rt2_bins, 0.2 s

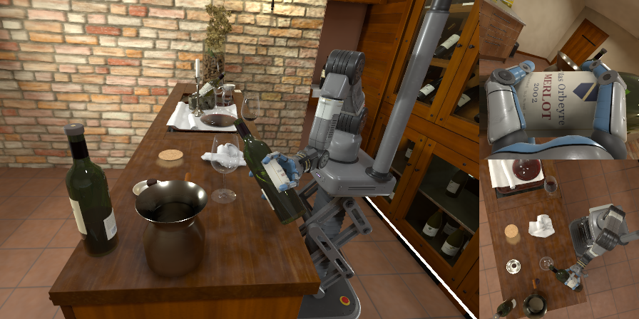R 394 334 1085, 80 60 0, 60 -79 -10, 88, tips 0 -54 122, 52 0 123, 0 47 123, -47 0 122. Camera 537 888 1432, -11 -88 -46, -99 9 7

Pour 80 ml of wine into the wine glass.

0 128 130 135 149 144 133 107 127 127 129 129 128 128 128 128 128 128 129 128
